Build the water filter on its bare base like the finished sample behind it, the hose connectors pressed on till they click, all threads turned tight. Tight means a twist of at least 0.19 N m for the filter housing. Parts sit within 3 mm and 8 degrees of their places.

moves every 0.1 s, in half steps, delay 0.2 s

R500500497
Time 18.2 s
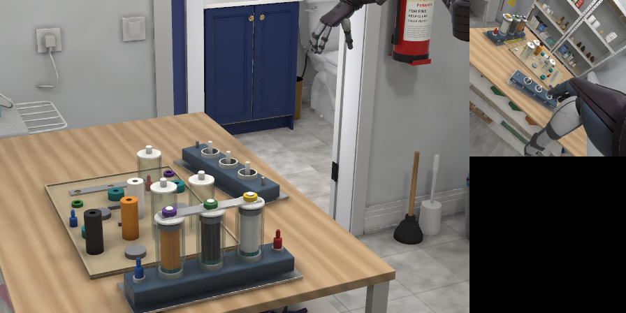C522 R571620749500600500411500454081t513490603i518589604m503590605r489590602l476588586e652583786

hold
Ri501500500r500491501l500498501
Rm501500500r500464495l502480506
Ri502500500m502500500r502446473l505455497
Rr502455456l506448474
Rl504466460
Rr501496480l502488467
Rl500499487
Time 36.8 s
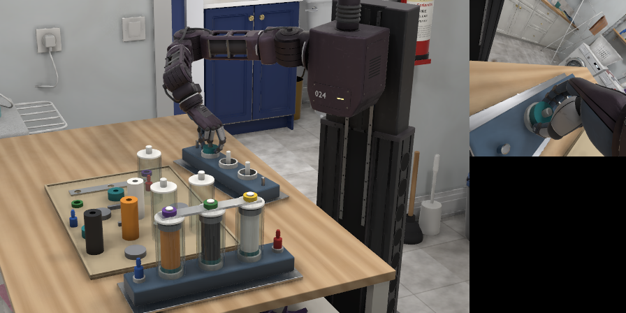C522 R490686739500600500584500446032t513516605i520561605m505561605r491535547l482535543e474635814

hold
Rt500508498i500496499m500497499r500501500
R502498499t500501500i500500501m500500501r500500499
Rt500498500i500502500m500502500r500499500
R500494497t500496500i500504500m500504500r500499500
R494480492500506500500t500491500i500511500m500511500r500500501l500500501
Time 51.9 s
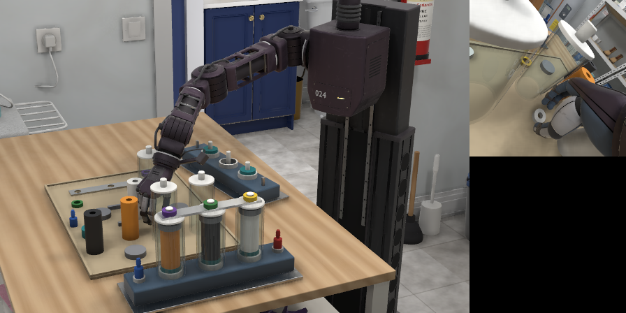C522 R462696653500600500446500416031t513517605i520561605m506561605r492534555l482533550e490642737

Rm500500501
hold
hold
Rt500505500i500495500m500495500
hold
Ri500495500m500494500
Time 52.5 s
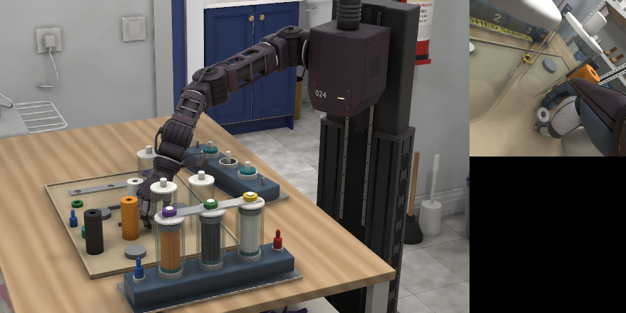C522 R462698652500600500446500416029t513519604i520560605m506560605r492534555l482533550e491643737

Rt500504500i500494500m500494500
Rt500504500i500494500m500494500
Rt500499500i500499500m500493500
Rm499493499
Rm499492499
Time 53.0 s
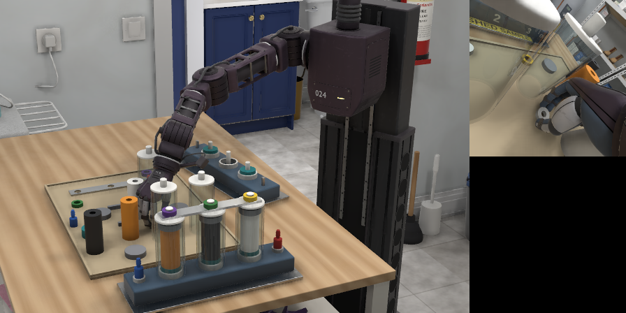C522 R462698652500600500446500416019t512523605i521553606m506556606r492534555l482533550e491643737

Rt500507498i499495499m499497498
Rt501513497i499493498m500496498r500500498l500500498
R502504503t501517496i499492498m500495497l501500498
Rt501515496r500500498
Rt501513496m500493497r500500498l501501498
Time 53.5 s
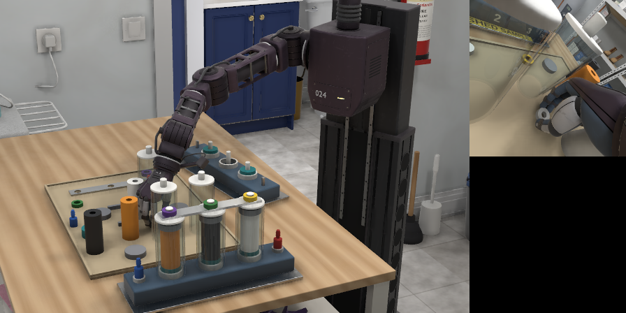C522 R462698652500600500446500416017t513524604i520552605m505554606r492534554l482533549e491643737

Rr500500498
Rr500500498l500500498
hold
Rm499493498r500500498l500500498
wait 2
R504478502r500501498l500501498
R505450504
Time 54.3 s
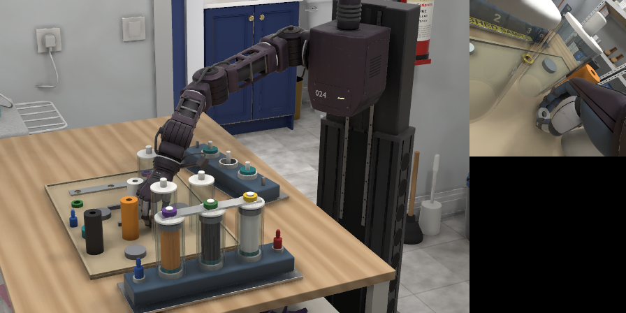C522 R462698652500600500446500416016t513524604i520552605m505554605r492534550l482533545e491643737

R508414504e478448511
R516394508
R533394521501498502500t500513497i498493498r500501499l500501499
R555412534500496500500
R579450549500494500500
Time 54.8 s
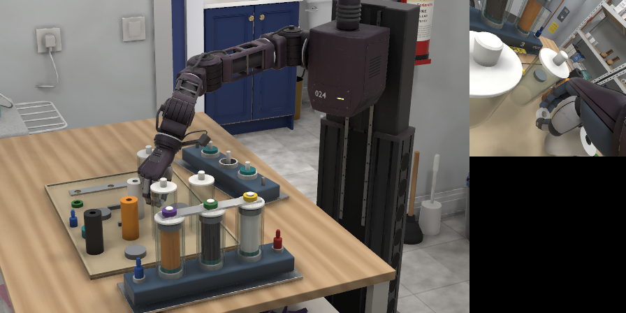C522 R464682653500600500446500416016t513524604i520552605m505554606r492535548l482534543e487635740

R597484560500492500500
R609508566502490499500e472492546
R612514567502490499500
R612516567502490499500
R612516567502492499500e492490519
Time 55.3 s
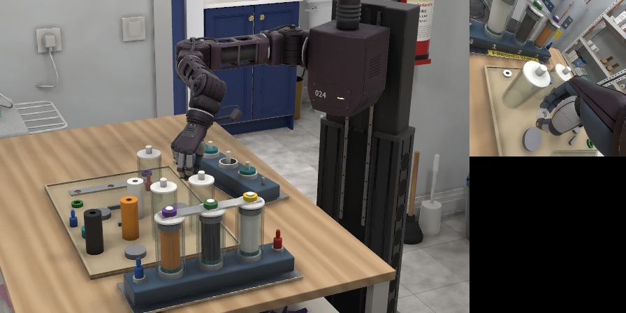C522 R484674666499600500451499413016t512524605i519552606m505554606r492536547l482535542e479628752

R609516566502492499500e497466510
R609514566502490499500e504448499
R609514566502490499500e515442484
R604518562502492499500e523440473
R581526549502494499500e523458471
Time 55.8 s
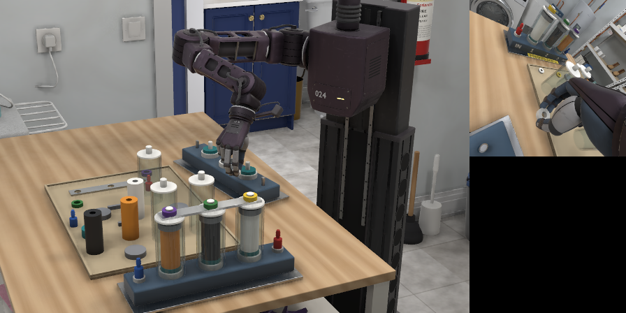C522 R510677682499600500458499409016t512524605i519552606m505554606r492536547l482535542e477623756

R554530532e517486475
R526522515502498499500e508502487
R512510506t500509497i500494498m500496498
hold
hold
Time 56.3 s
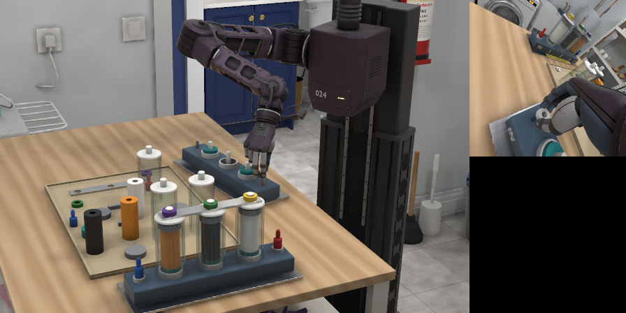C522 R524683691500600500461500408016t512524605i519552606m505554606r492536547l482535542e481615750

Rt501510498m500496499l500500501
hold
hold
R502504499
R503508498
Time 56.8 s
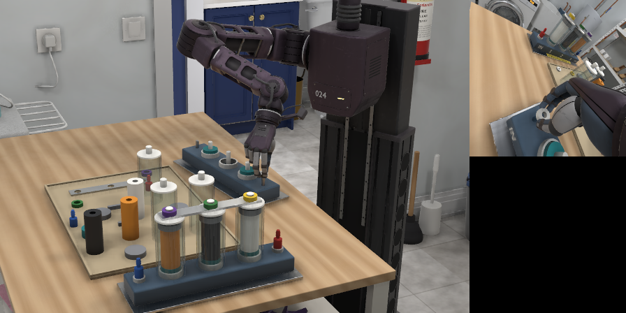C522 R524683691500600500461500408016t511524605i520551605m505554606r492536547l482535543e481615750

R504510499
R503510500
R503512500
R503514500t503510497
R503512500
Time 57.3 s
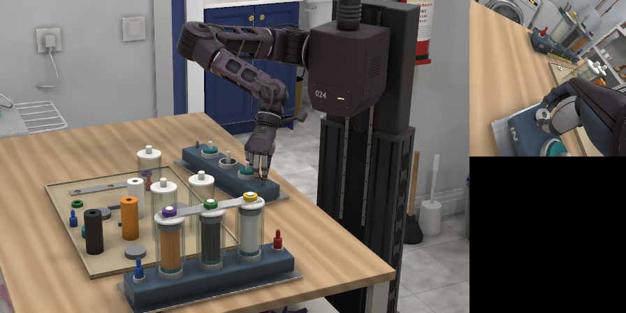C522 R524685691500600500461500408016t511524605i520551605m505554606r492536547l481535543e481617750

R502510499
R502512499
R503512500
R503512500
R503510500
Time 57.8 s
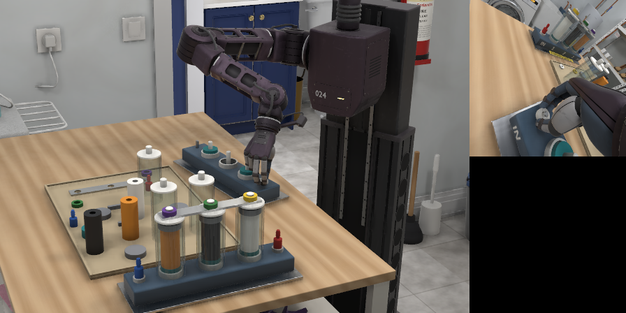C522 R524688691500600500461500408016t512524604i520551605m505554606r492536547l481535543e481619749

R503508500
R503504500
Rt501512497i498494498
Rt501513497
Rt501514497i498493498m500495499
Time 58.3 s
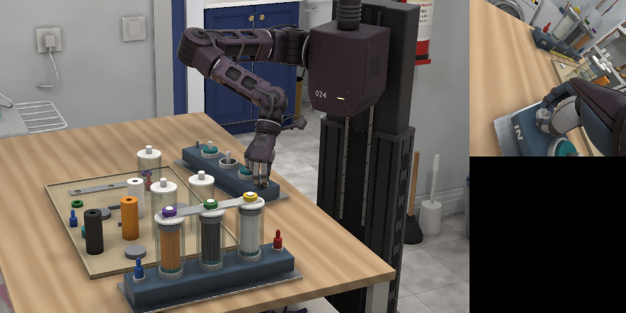C522 R524689691500600500461500408016t513523604i520551605m505554605r492536547l481535543e481621749

Rt500507499i500496499m500498500
R503502500t500499500i501500500m500499500
Rt500497500i501502500m500502500
R502500499t500496500i500504500m500505500
R499488498t500490500i500513500m500512500r500500501l500500501
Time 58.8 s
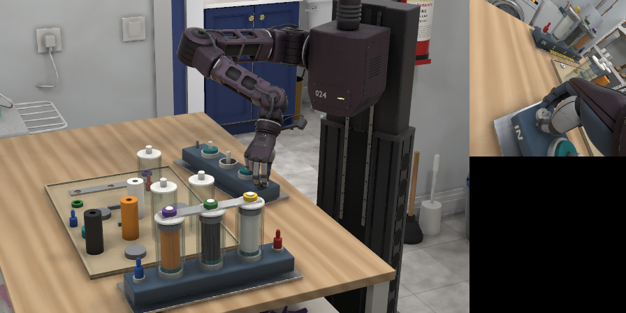C522 R524689691500600500461500408018t512522605i520551605m505554606r492536547l481535543e481621749

R493470498t501476499i500523500m500526499r500499504l501498503
R473456490t500482499m500520499r500499503l500499503e494466522
R446452481500504500500t500490499m500511499r500498505l501498505e488462534
R419460471500506500500m500501500r500499504e484470542
R405470466500506500500i499501500r500499504
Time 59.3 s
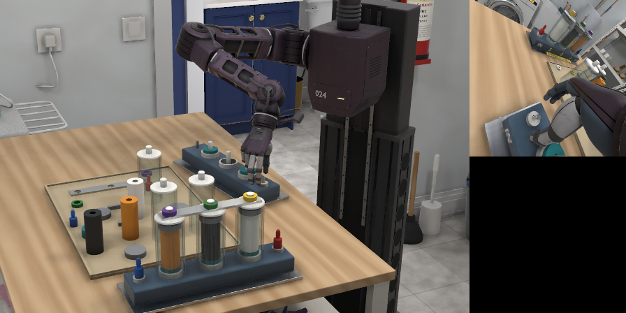C522 R521684689500600500461500408060t513502604i521574606m505577605r492535551l482534546e480617751

R398478464500506500500
R397480462498508501500l500500501
R397482462498508501500
R397482462498508501500e498498507
R395482463500508500500
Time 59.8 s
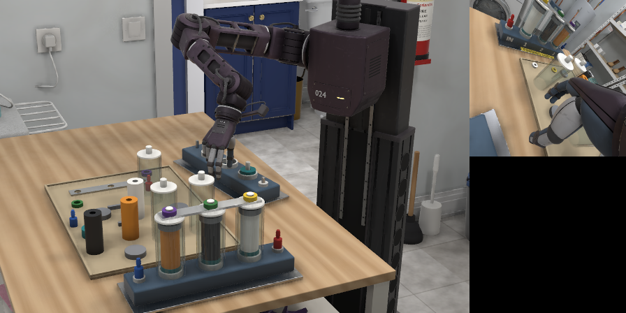C522 R497677681500600500456500410061t512503604i520576605m505576605r492534555l482533550e477613760

R395480463501508502500
R397482462500506503500
R398482464498506501500
R400482462498506501500
R402484466498508501500
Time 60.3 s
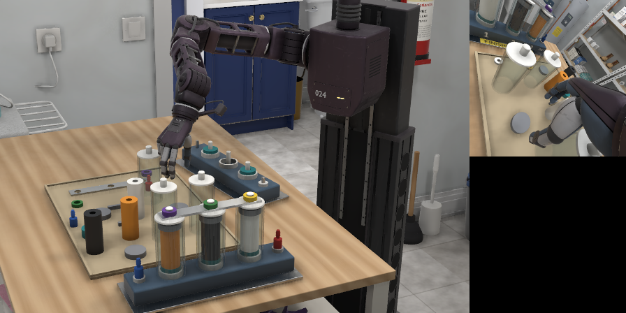C522 R471673672500600501451501413061t512503604i520576605m505576605r492534555l482533550e477614759

R415490469500506503500
R435500476500504503500
R459506485
R482504493498502501500
hold
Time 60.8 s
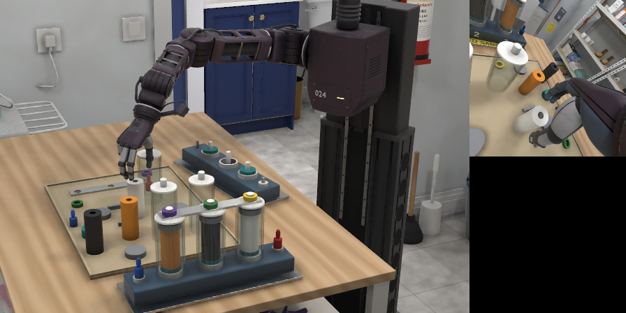C522 R450671665500600500447501415061t512503604i520576605m505576605r492534555l482533550e481621750

hold
hold
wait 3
R504498502
hold
hold
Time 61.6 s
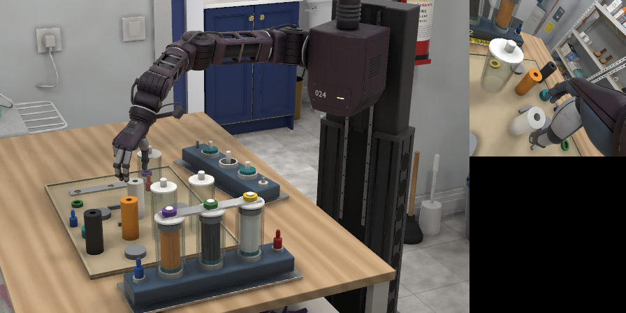C522 R448672664500600500446500416061t512503604i520576605m505576605r492534555l482533550e481622748

hold
R503512500t500507501i500496500m500495500
R503526500
R503534500t500506500i500496500m500495500e501510492
R503530500t500503500i500496500m500495500e501510494
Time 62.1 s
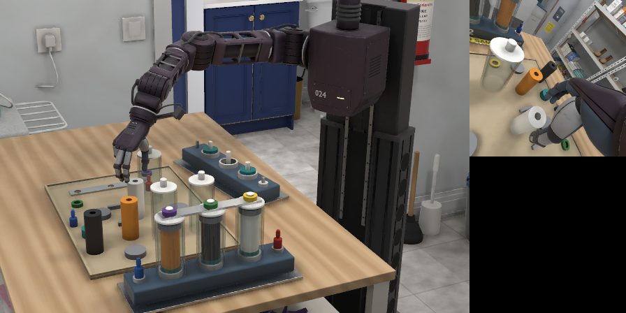C522 R448673664500600500446500416056t512505604i520574606m505574605r492534555l482533550e481622748

R503522500t500503500i500496500m500495500
R506516501t500504500i500496500m500495500
R503508500i500495500m500495500
R503502500t500504500i500495500m500495500
Rt500504500i500495500m500495500
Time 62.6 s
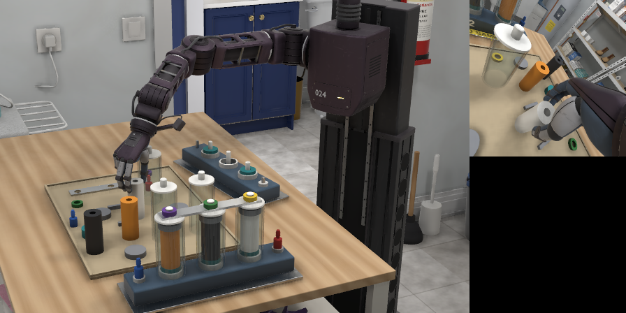C522 R449680664500600500446500416043t512512605i520568605m505567605r492534555l482533550e481625748

Rt500504500i500495500m500495500
Rt500504500i500494500m500495500
Rt500499500i500494500m500495500
Rt500502500i500499500m500499500
Rt501509498i500498499m500498498l500500499
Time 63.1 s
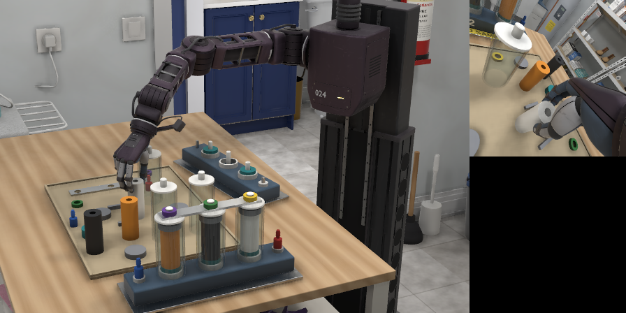C522 R448680664500600500446500416033t512515605i520561606m505560606r492534555l482533550e481625747

Rt501516497i500496499m500496498r500500498l500500498
Rt501517496i499493498m500493497l501500498
Rt501515497r500500497l501500498
R507486502t501515497i499491498m500491498l501500498
R512466506501502502500r500500498
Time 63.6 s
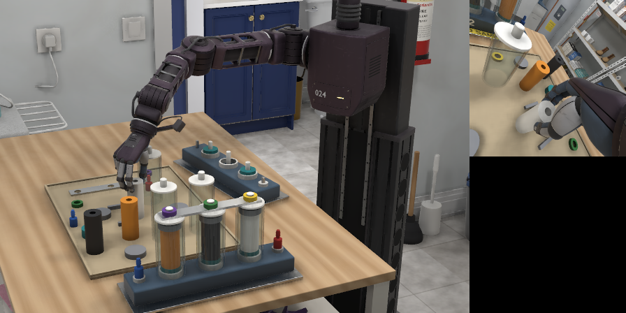C522 R448680664500600500446500416030t513518604i520560605m505560605r492534553l482533548e481625747

R521440512500504500500r500500498l500500498
R532420519500508500500
R541404525500508500500i499493498r500500498l500500498e493432535
R545396527500510500500e498430534
R553398531500512500500r500501498l500501498e502430536
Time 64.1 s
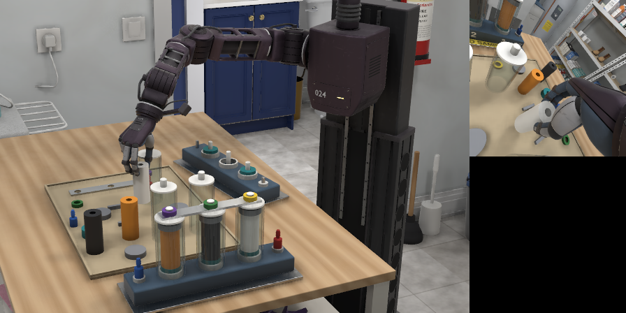C522 R452668667500600500443500418030t513517604i520559605m505559605r492533550l482533545e480619751

R562412536502514499500e503436538
R575440544502516499500e503446540
R588474552500518497500e500458540
R597504557500520500500i499493499r499501499l500501499e499468536
R603516561502522499500e502472526
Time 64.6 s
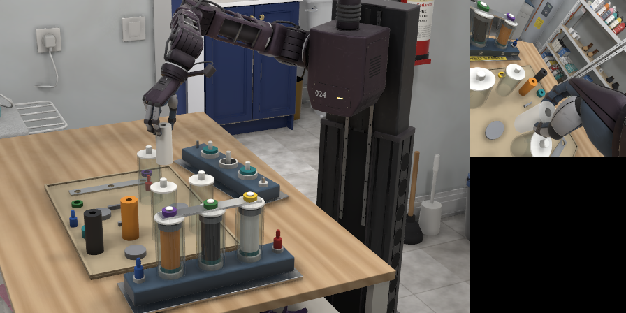C522 R467648675500600499434500425030t513517604i520559605m505559605r492534548l482534543e480603760

R604518560502524499500e512464516
R604518560500524497500e525452507
R603516561499522498500e536440498
R603516561502522499500e546434488
R600518560502522499500e556434478
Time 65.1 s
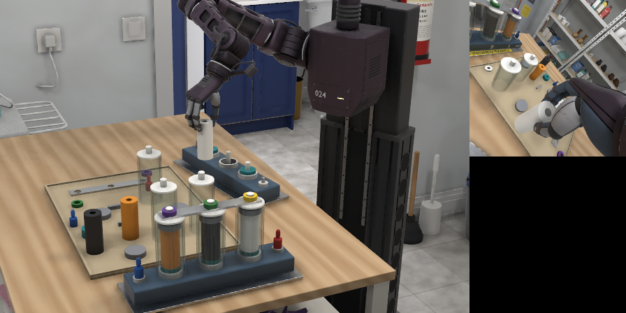C522 R490652690500600499421499438030t513517604i520559605m505559605r491535547l482535543e482594766

R597520557502522499500e567434473
R583522548502518499500e560452470
R561528535502512499500e545472469
R534528519502508499500e527488475
Re514494485
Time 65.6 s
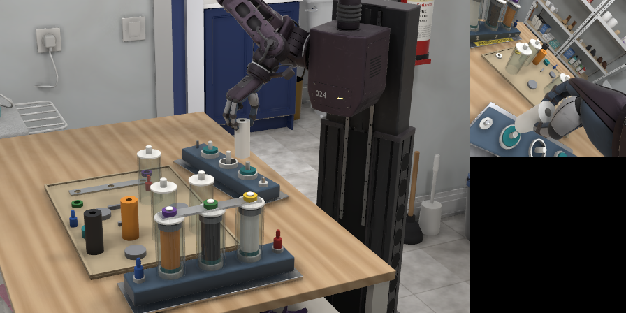C522 R512656703500600498412499452030t513517604i520559605m505559605r491535547l482535543e495579761

hold
R503500500
hold
hold
R503502498501500502500
R503506498505500504500
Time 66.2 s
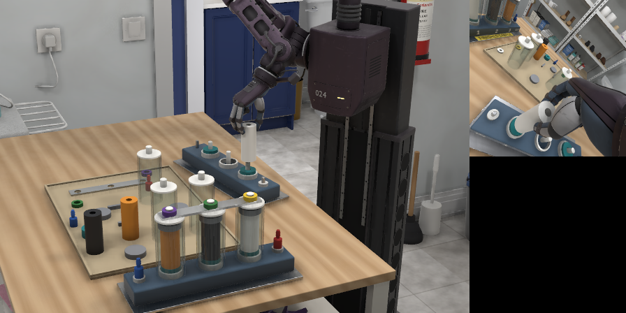C522 R515660705501600499411500454030t513517604i520559605m505559605r491535547l482535543e499577758

R504510499
R504510499
R503512500
R502512499
R502512499
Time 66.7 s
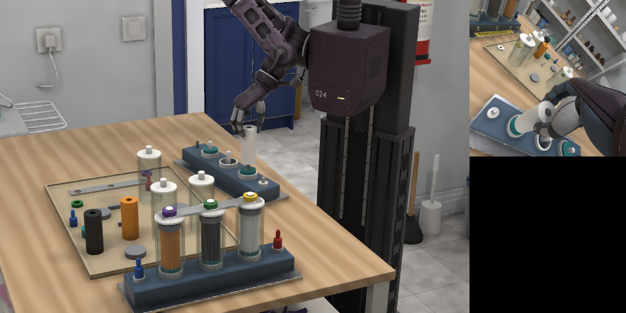C522 R515661704499600501411500454030t513517604i520559605m505559605r491535547l482535543e500578756

R503510500
R503512500
R503512500
R503512500
R503510500
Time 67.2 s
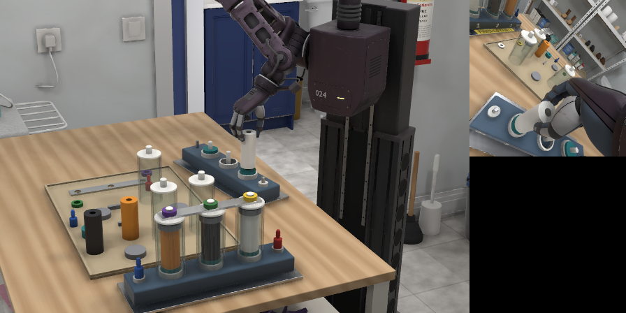C522 R515665704499600501411500454030t513517604i520559605m505559605r491535547l482535543e499579754

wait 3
Rt501508499i499496500m500496499
Rt499500500i500499500m500499500
R503498498t500498500i500502500m500502500
R502494499t500496500i500504500m500504500
R500478500t500493500i500509500m500510500r500500501l500500501
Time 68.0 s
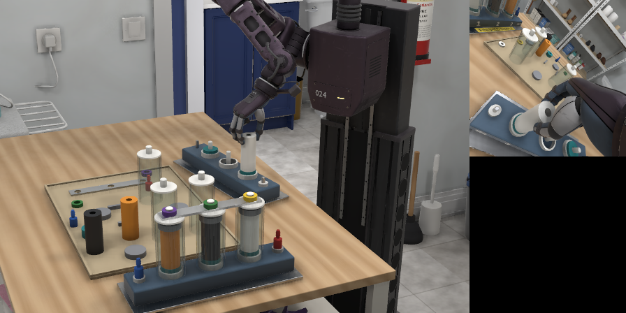C522 R515666704499600501411500454031t513516605i520560606m505560606r491535547l482535543e499581753

R493460500r500500503l500498504e501478532
R464456499t500497500m500505500r500499503l500499504e486482548
R432464496i500501500r500499506e469496558
R405486496l501499503e453516557
R394502494e451528551
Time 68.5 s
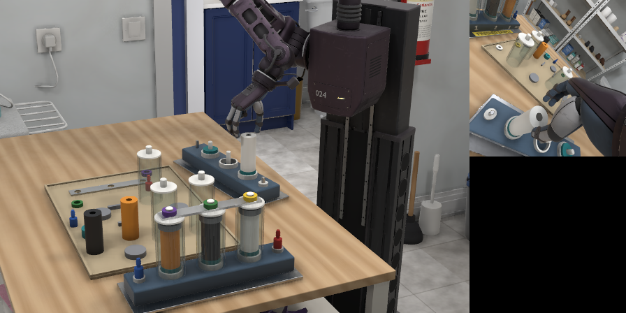C522 R512660704499600501411500454047t512509605i520569606m505569606r491535550l482533546e498578758

R392514495r500500502l501499502e443544547
R391514494498500501500e442554546
R392516495l500500501e442564543
R391516494e448566541
R392516495l500500501e455568536
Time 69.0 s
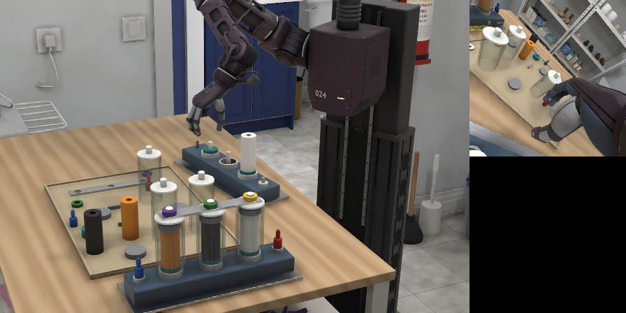C522 R487660703500600501411500454047t512510605i520568606m505569606r492534555l482532549e486586770

R396518495e461568529
R406536495e467570519
R420558497e472574509
R446578498e477572502
R472586499e482570499
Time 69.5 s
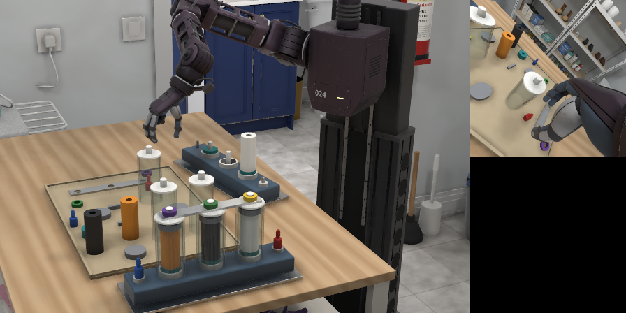C522 R461666702500600501411500454047t512510605i520568606m505569606r492534555l482532550e475602778

R489576498e488558497
R497558500e493538498
R500530500
hold
R504500499499500498500
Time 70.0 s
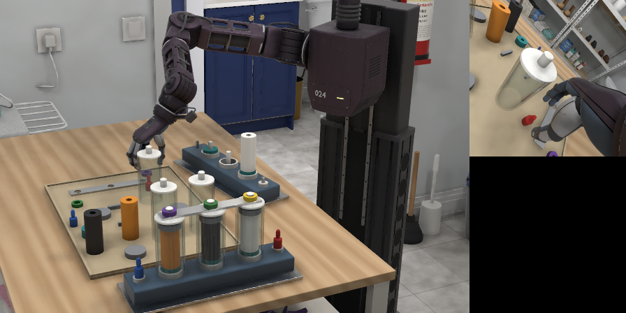C522 R452684702500600500411500454047t512510605i520568606m505569606r492534555l482532550e471617777

hold
hold
hold
R503512500t500505500i500495500m500494500
R502526499
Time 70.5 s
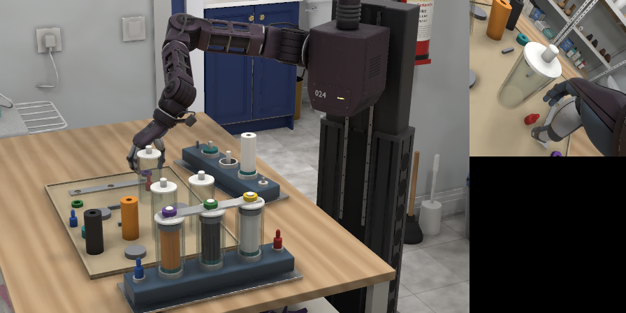C522 R452685702500600500411500454047t512510605i520568606m505569606r492534555l482532550e471618777

R502534499t500505500i500494500m500494500
R502530499t500504500i500494500m500494500
R503524500t500504500i500494500m500494500
R503516500t500504500i500493500m500494500
Rt500505500i500493500m500494500
